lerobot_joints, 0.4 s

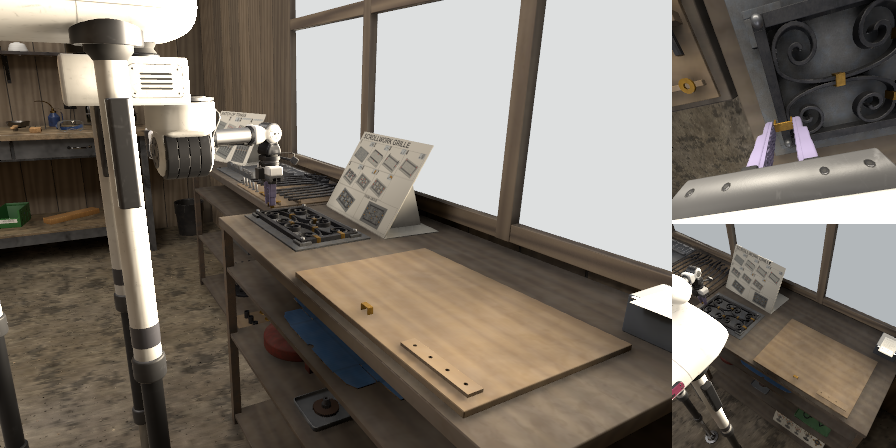R joints -92 86 89 79 94 91 12, 608 472 53, 0 -1 -100, 2 -100 1, 25. Torso joints 618. Base. Camera 34 -1001 434, 47 84 -28, 87 -49 1
{"j1.pos": -91.6, "j2.pos": 86.2, "j3.pos": 88.6, "j4.pos": 78.9, "j5.pos": 93.7, "j6.pos": 90.8, "j7.pos": 11.8, "grip.pos": 23, "t1.pos": 617.7, "forward.pos": 0.0, "left.pos": 0.0, "turn_left.pos": 0.0}

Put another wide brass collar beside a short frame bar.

{"j1.pos": -91.7, "j2.pos": 85.4, "j3.pos": 88.1, "j4.pos": 79.2, "j5.pos": 94.6, "j6.pos": 91.2, "j7.pos": 11.6, "grip.pos": 0, "t1.pos": 617.0, "forward.pos": 0.0, "left.pos": 0.0, "turn_left.pos": 0.0}
